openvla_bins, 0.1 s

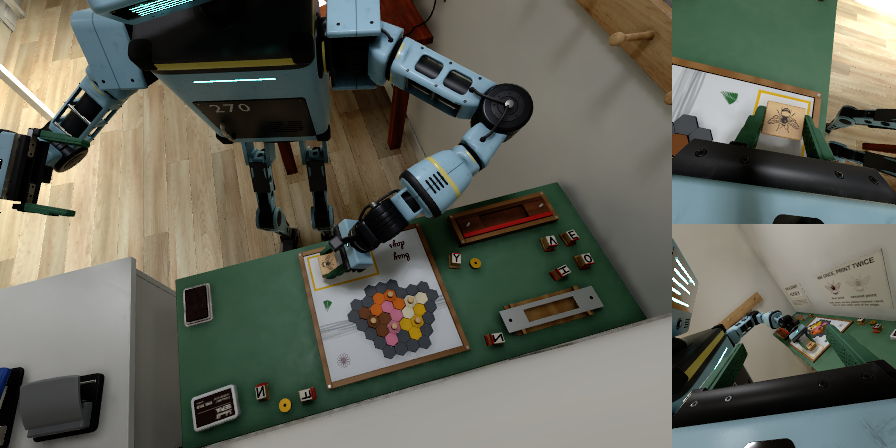R -448 -79 590, 98 16 -7, -17 98 -6, 110. L -18 97 847, -58 50 65, -25 -86 44, 50. Base. Camera 847, -6 -45 -89

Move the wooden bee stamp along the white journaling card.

128 128 128 128 128 128 255 128 129 130 128 128 128 93 128 128 128
